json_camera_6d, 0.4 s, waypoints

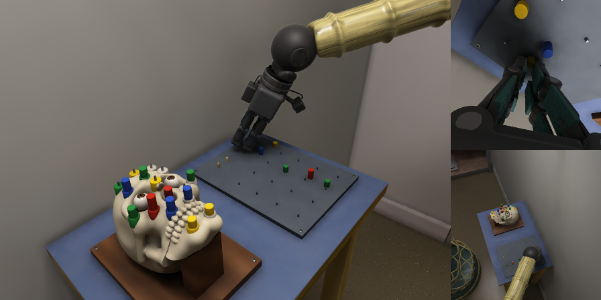R 45 -25 746, -37 73 58, -23 53 -81, 10. Camera 414, -5 -84 -54
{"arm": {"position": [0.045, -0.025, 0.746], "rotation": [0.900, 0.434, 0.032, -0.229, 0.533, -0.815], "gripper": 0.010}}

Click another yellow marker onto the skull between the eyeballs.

{"arm": {"position": [-0.015, -0.038, 0.602], "rotation": [0.900, 0.434, 0.032, -0.229, 0.533, -0.814], "gripper": 0.000}}
